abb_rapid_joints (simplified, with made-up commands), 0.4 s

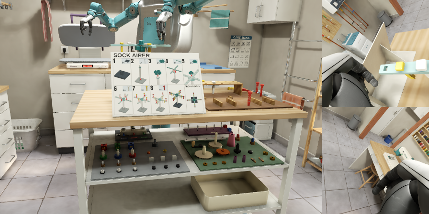R joints -15 65 31 128 62 -78 23, 377 -421 1234, 5 0 -100, 100 0 5, 27, tips 15 18 124, 15 76 125, 6 44 75. L joints 117 63 -124 128 55 -74 87, 430 306 1216, -2 6 -100, -96 -29 0, 28, tips 15 -18 124, 15 -79 126, 6 -43 74. Torso joints 527. Base. Camera 1550 1126 1208, -78 -57 -27, -59 80 2
T_ROB_R: MoveAbsJ [-14.8,65.2,30.8,127.9,62.0,-77.8,23.3], v10, fine, tool0;
T_ROB_R: g_MoveTo 27.3;
T_ROB_R: Set_thumb [15.3,17.5,124.3];
T_ROB_R: Set_index [15.2,76.1,125.2];
T_ROB_R: Set_middle [6.3,43.6,74.6];
T_ROB_L: MoveAbsJ [117.0,63.3,-123.7,128.0,54.6,-73.8,87.0], v10, fine, tool0;
T_ROB_L: g_MoveTo 28.5;
T_ROB_L: Set_thumb [15.2,-17.7,124.4];
T_ROB_L: Set_index [15.3,-79.0,125.6];
T_ROB_L: Set_middle [6.0,-43.3,74.3];
Set_torso [527.1];
Set_base [0.0,0.0,0.0];

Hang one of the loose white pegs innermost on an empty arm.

T_ROB_R: MoveAbsJ [-14.6,65.2,30.7,127.9,61.9,-77.9,23.3], v10, fine, tool0;
T_ROB_R: g_MoveTo 26.9;
T_ROB_R: Set_thumb [15.4,17.4,124.3];
T_ROB_R: Set_middle [6.3,43.6,74.8];
T_ROB_L: MoveAbsJ [101.9,74.7,-123.3,131.6,38.4,-79.1,94.8], v300, fine, tool0;
T_ROB_L: g_MoveTo 15.3;
T_ROB_L: Set_thumb [15.2,-22.4,124.3];
T_ROB_L: Set_index [15.4,-69.9,125.7];
T_ROB_L: Set_middle [6.0,-44.2,74.2];
Set_base [-0.1,0.0,0.0];
